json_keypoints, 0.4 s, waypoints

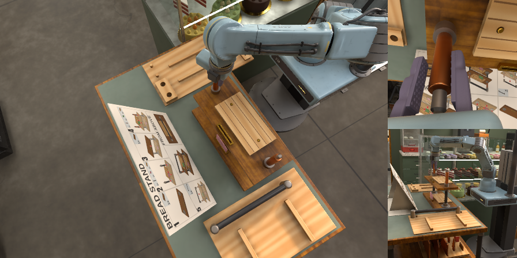R 578 40 245, 0 0 -100, -38 93 0, 29. Base. Camera 798 332 853, -11 -30 -95, -87 48 -5
{"arm": {"points": [578.5, 40.3, 365.2, 587.8, 17.6, 245.2, 569.2, 63.2, 245.2]}, "base": [0.0, 0.0, 0.000]}

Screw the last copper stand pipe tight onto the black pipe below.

{"arm": {"points": [570.8, 37.7, 365.5, 592.3, 26.2, 245.5, 548.8, 49.2, 245.6]}}
